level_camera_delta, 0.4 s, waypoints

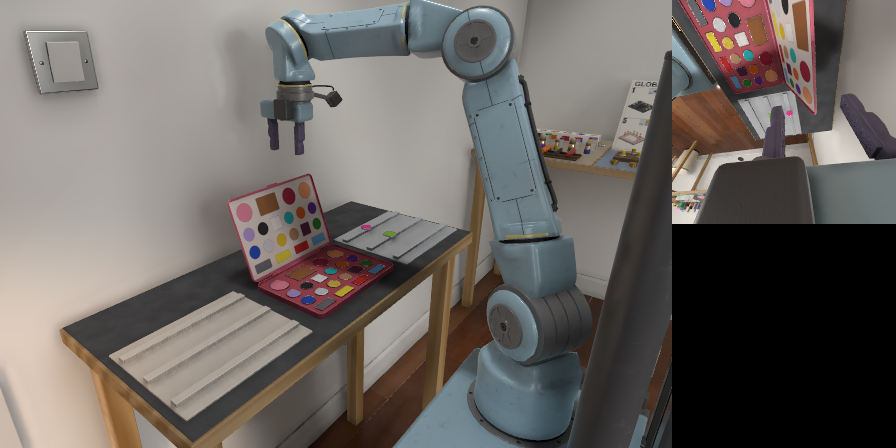R -77 197 865, -1 100 0, -78 -1 62, 56. Camera 441, 0 38 92, 100 1 0

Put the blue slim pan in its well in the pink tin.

done
